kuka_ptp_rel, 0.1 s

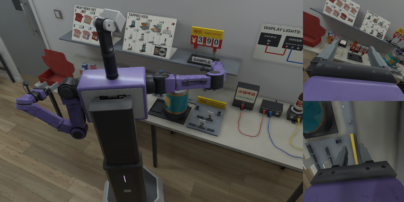R joints 71 96 88 82 92 74 -106, 404 -600 932, 18 22 -96, 89 -45 6, 38. L joints -9 -4 -90 138 62 133 -83, 244 428 1156, 90 -43 -7, -41 -89 20, 94. Torso joints 834. Base. Camera -895 -188 1977, 75 0 -66, -4 -100 -4

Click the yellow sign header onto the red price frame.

R: PTP_REL {A1 -1.03, A2 -2.54, A3 -1.96, A4 -5.75, A5 3.76, A6 0.72, A7 -4.84}
